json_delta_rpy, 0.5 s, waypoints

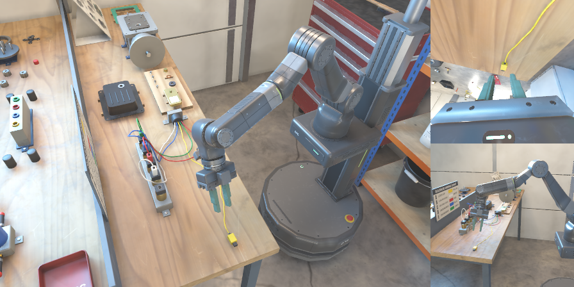R 707 212 103, 6 53 -84, -97 -18 -18, 32. Base. Camera 993 684 932, -33 -61 -72, -88 47 1

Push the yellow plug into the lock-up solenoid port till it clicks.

{"arm": {"position": {"x": -0.5, "y": 52.1, "z": -68.6}, "rotation": {"roll": 12.3, "pitch": 12.9, "yaw": -10.7}}, "base": {"forward": 0.0, "left": -0.1, "turn_left": 0.0}}
